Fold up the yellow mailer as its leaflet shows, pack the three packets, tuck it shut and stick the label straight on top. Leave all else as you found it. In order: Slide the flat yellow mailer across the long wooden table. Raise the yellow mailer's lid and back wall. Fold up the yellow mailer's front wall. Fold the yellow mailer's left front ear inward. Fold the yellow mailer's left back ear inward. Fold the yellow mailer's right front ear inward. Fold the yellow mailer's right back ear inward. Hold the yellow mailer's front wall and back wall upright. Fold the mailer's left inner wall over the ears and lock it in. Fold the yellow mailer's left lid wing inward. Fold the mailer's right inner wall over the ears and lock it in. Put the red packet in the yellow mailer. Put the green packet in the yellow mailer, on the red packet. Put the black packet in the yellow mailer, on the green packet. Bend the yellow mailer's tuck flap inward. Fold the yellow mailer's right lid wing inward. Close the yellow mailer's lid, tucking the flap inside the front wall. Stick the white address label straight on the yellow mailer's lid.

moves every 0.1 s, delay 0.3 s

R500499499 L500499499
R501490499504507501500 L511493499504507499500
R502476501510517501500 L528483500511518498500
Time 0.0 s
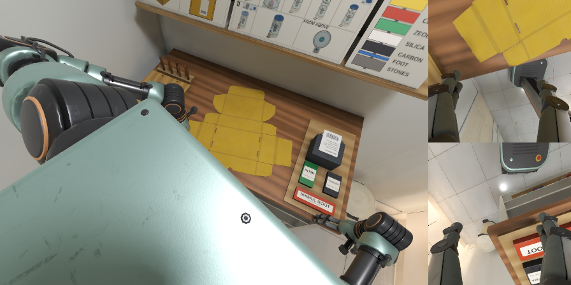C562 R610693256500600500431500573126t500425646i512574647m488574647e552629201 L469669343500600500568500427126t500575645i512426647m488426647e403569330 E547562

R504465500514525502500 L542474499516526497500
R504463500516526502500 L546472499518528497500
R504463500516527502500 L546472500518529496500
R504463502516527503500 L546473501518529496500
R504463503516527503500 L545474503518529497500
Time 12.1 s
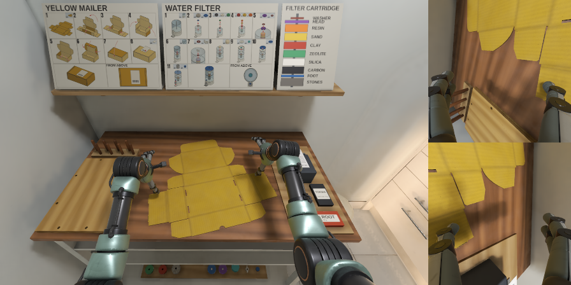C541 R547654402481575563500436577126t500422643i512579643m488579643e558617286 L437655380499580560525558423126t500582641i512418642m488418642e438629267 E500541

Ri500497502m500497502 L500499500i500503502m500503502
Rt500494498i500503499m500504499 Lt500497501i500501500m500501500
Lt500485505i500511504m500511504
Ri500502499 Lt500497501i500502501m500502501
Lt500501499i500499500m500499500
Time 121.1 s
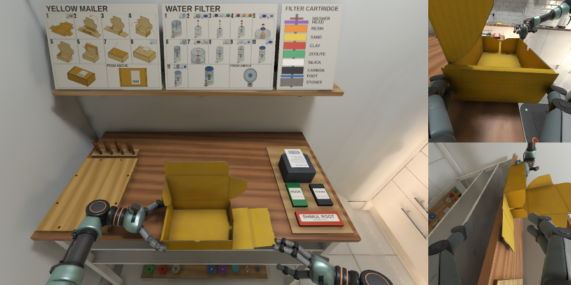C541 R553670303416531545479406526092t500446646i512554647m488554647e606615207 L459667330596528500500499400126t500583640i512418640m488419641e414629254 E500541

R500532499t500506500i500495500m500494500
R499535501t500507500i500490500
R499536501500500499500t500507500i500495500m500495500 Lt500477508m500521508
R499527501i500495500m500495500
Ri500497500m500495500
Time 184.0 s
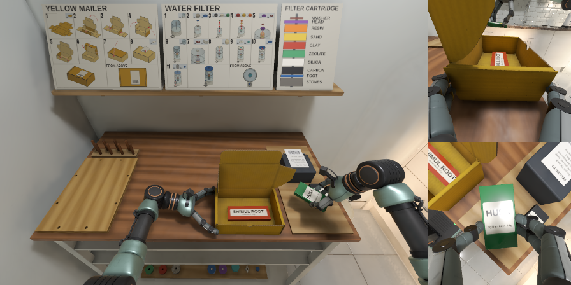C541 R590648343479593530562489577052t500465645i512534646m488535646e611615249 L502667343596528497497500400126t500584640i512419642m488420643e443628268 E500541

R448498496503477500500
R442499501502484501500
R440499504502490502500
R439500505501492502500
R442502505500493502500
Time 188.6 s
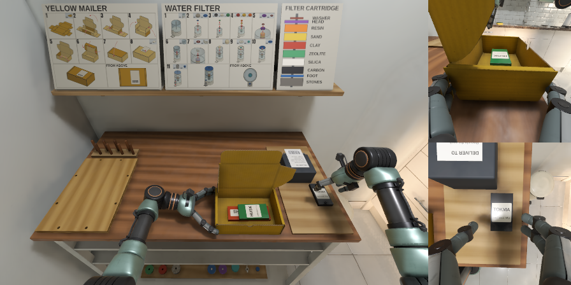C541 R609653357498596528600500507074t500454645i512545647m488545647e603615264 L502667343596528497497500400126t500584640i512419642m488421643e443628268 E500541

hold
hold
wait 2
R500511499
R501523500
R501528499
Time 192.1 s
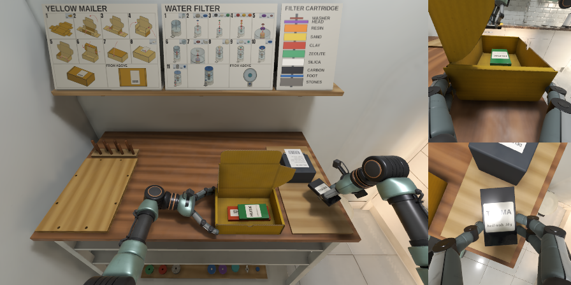C541 R603651349488594531587495549053t500465645i512534646m488535646e611613253 L502667343596528497497500400126t500584640i512419642m488420643e443628268 E500541

R466495485505466497500
R458497487505467497500
R451497490505469498500
R443498495504476499500
R438498500503483501500
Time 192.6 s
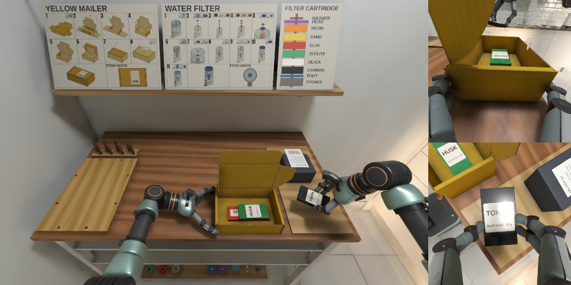C541 R589647341475593528545485588053t500465645i512534646m488535646e614612247 L502667343596528497497500400126t500584640i512419642m488420643e443628268 E500541

R435499503502489502500
R436501505501492502500
R441506506498493501500
R449513506494494499500
R468524506488497496500
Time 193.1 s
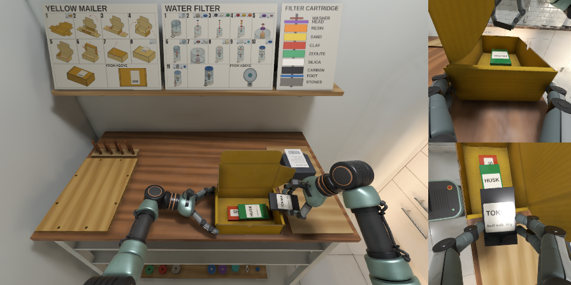C541 R561647339465591523509479597053t500465645i512534646m488535646e590627254 L502667343596528497497500400126t500584640i512419642m488421643e443628268 E500541

R485534505484500493500
R497531503487501493500
R500522500492500495500t500513497i500490498m500489498
R501510499497500497500t500504500i500496500m500496500
Rt500499500i500501500m500501500
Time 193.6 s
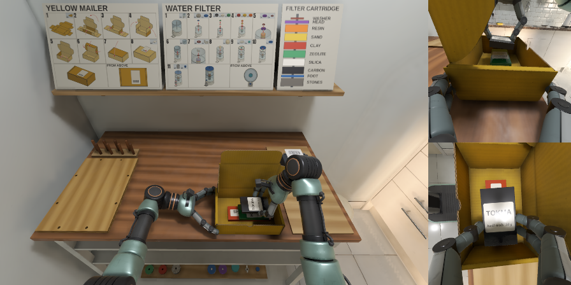C541 R540657342468594507501493600053t500465645i512534646m488535646e560630264 L502667343596527497497500400126t500584640i512419642m488421643e444628268 E500541

Rt500498500i500502500m500502500
Rt500497500i500503500m500503500
Rt500497500i500504500m500504500
Rt500494500i500506500m500506500
hold
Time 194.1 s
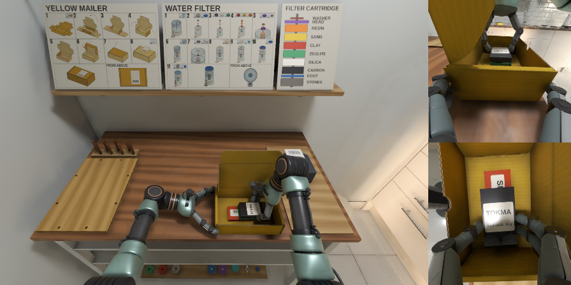C541 R540663342472596500501500600056t500463645i512536647m488537647e556629266 L502667343596528497497500400126t500584640i512419642m488420643e444628268 E500541

Ri500504500
hold
hold
hold
hold
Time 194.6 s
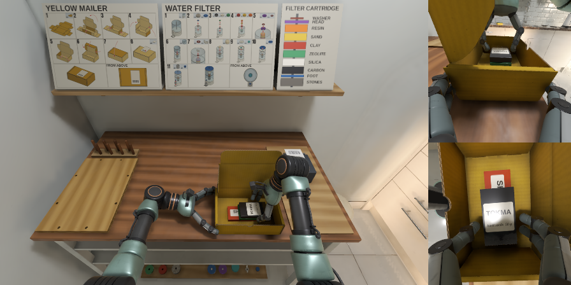C541 R540663342472596500501500600069t500457645i512543647m488543647e556629266 L502667343596528497497500400126t500584640i512419642m488420643e444628268 E500541

hold
hold
R501499499
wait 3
R505475498512500506500
R513454495521499511500
R534456490518499510500
R553476489i500499500m500499500 Lt500471509m500530508
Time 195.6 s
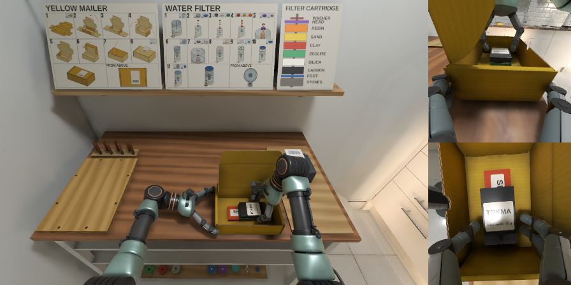C541 R540662342472596501501500600069t500456645i512543647m488543647e557629266 L502667343596528497497500400126t500584640i512419642m488421643e444628268 E500541

R564488491499502503500
R561491493494505504500
R547489497487512508500
R529487501482518511500t500501500m500499500
R514486504479522512500
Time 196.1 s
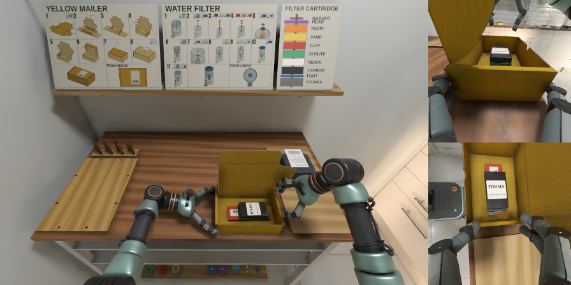C541 R562647339461590518504482598069t500456645i512542647m488542647e587627256 L502667343596528497497500400126t500584640i512419642m488421643e443628268 E500541

R507487504478522512500
R504487505478522512500
R503487505478523512500
R501487505478523512500t500501500i500499500
R500488505479522512500
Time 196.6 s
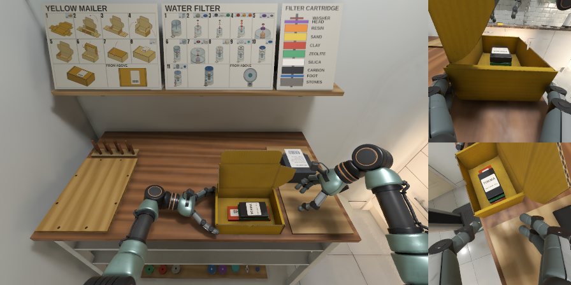C541 R574641340447585504536518592068t500457645i512542647m488542647e604617261 L502667343596528497497500400126t500584640i512419642m488421643e443628268 E500541

R499487506479522512500
R499487506477522512500
R499487506477521512500i500499500m500499500
R498487507477521513500
R498487508476520513500
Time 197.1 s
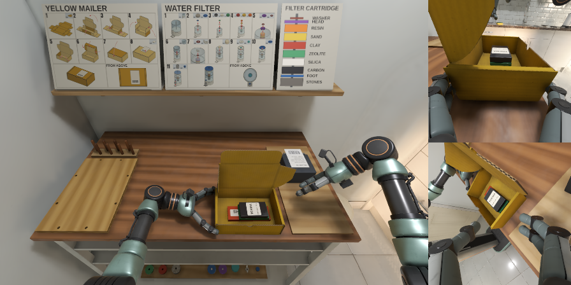C541 R574635343430572498558558557067t500458645i512542647m488542647e604612268 L502667343596528497497500400126t500584640i512419642m488421643e443628268 E500541

R497488507476519512500t500501500
R496487508475519513500t500505500i500497500m500497500
R495487508474518513500t500501500i500499500m500499500
R495486509474516514500
R494486510474516514500t500499500i500499500m500499500
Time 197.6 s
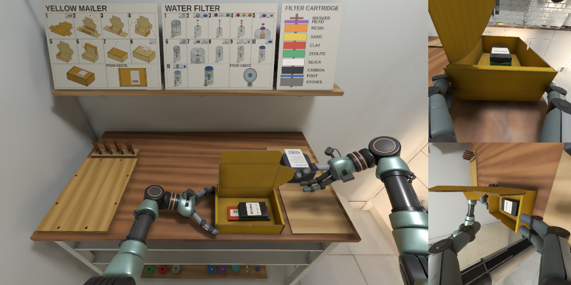C541 R573628348415553498553585505066t500458645i512541647m488541647e604610272 L502667343596528497497500400126t500584640i512419642m488421643e443628268 E500541

R493487510474515514500
R492487511473514515500
R492486511473514516500
R492486511473514516500t500501500i500499500
R492487510473514515500
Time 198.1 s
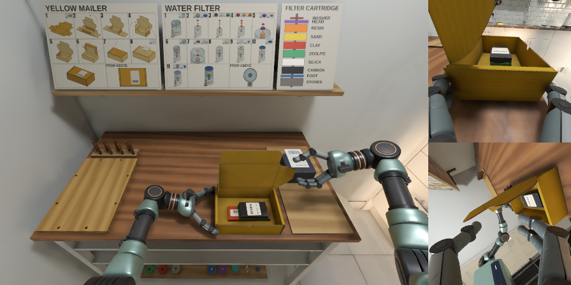C541 R571622353406533503529586457063t500460645i512539647m488539647e603609274 L502667343596528497497500400126t500584640i512419642m488421643e443628268 E500541

R493487509475513514500
R495491505484508510500
R498495501494503504500
hold
R499499499
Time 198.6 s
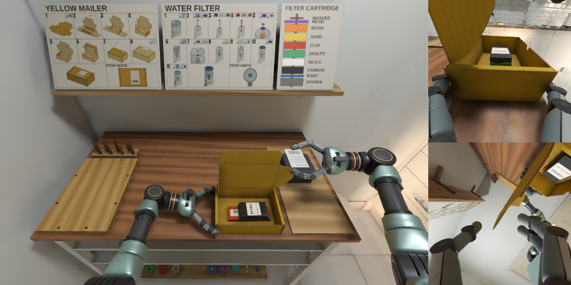C541 R567616359402511516494559420062t500460645i512539647m488539647e602611273 L502667343596528497497500400126t500584640i512419642m488421643e443628268 E500541

hold
hold
R498499498
R497499498
hold
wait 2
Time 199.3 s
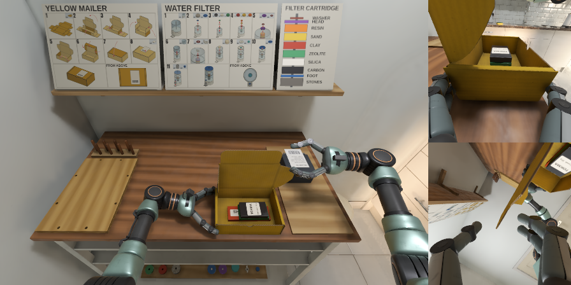C541 R567615360402509518489554417062t500460645i512539647m488539647e602611272 L502667343596528497497500400126t500584640i512419642m488421643e443628268 E500541

R484499498501500500500t500502500i500498500m500498500
R469499498503500500500t500507499i500495499m500495499
R461500497505500499500t500504500i500497500m500497500
R465501497507499498500t500512498i500491499m500491499
R477502498511499498500t500501500i500499500m500499500
R489503499515499497500t500509499i500492499m500492499
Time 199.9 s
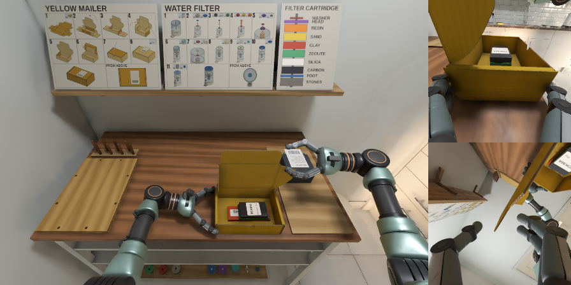C541 R560615360402508518489556418058t500462645i512537647m488537646e599614271 L502667343596528497497500400126t500584640i512419642m488421643e443628268 E500541

R497503499517499497500t500501501i500497500m500498500
R499503499518498497500t500504500i500496500m500496500
R500502498520498496500t500512497i500490498m500490498
R499501495522498495500t500501500i500499500m500499500
R499500493524498495500t500505500i500496500m500496500
